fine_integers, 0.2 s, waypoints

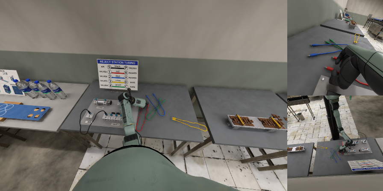R 674 -153 23, 36 -17 -92, -42 -91 0, 11, tips 22 35 129, 23 78 130, 8 53 89, -14 48 79. Base. Head -15 48. Camera 107 -21 799, 65 -17 -74, -26 -97 0
67438,-15340,2323,29163,-6489,6095,1118,2209,3490,12873,2341,7784,13030,798,5251,8938,-1379,4806,7922,0,0,0,-2581,8361

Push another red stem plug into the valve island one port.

68633,-15943,712,29278,-6414,6151,1149,2190,3450,12874,2340,7775,13021,796,5259,8956,-1381,4805,7932,11,0,-5,-2578,8362
